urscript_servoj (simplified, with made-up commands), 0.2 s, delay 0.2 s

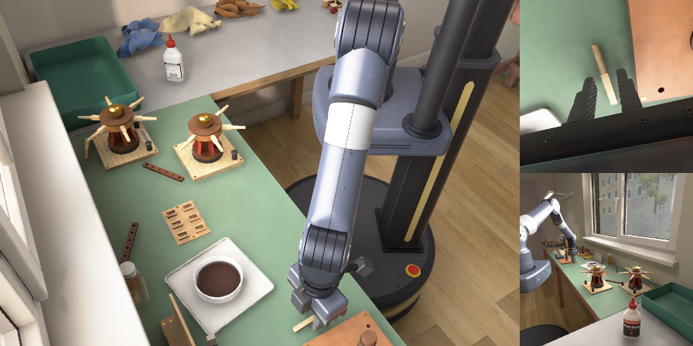R joints -75 70 59 0 50 41, 205 555 21, 0 0 -100, -57 82 0, 28. Torso joints 464. Base. Camera 302 968 833, 1 -70 -72, -100 -2 1
servoj([-1.3163, 1.2242, 1.0371, -0.0020, 0.8780, 0.7128])
rq_move(190)
set_torso([0.464])
set_base([0.000, 0.000, 0.0000])

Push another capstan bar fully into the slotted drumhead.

servoj([-1.3156, 1.2374, 1.0344, -0.0021, 0.8669, 0.7123])
set_base([0.000, 0.000, 0.0005])
